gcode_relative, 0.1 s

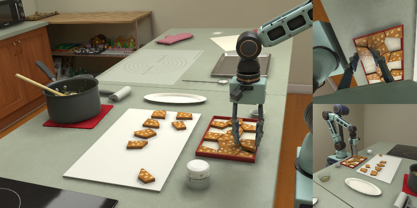R 242 6 51, -1 1 -100, 100 1 -1, 48. Base. Camera 130 945 574, 36 -85 -39, -93 -36 -8

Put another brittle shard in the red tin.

G91 G1 X0.0 Y0.0 Z-1.1 A-0.2 B-0.1 C0.0 S43.0
